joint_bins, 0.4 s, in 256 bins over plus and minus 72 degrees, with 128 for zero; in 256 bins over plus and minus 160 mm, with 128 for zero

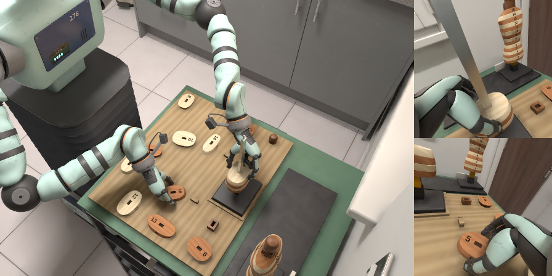R joints 43 34 -58 109 37 -109 160, 503 -107 24, 33 31 -89, 69 -73 0, 36, tips 13 5 105, 13 71 106, 5 36 62. L joints 79 33 -70 70 70 -51 85, 657 5 136, 0 -45 -89, -100 0 0, 35, tips 13 -6 104, 13 -69 105, 5 -37 53. Torso joints 227. Base. Camera 856 -448 983, -32 48 -82, 83 55 -1

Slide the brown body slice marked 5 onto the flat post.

128 128 128 128 128 128 128 91 128 131 128 128 124 128 128 128 128 128 128 128 128 128 128 128 139 128 131 128 128 122 128 128 129 133 128 128 128 128
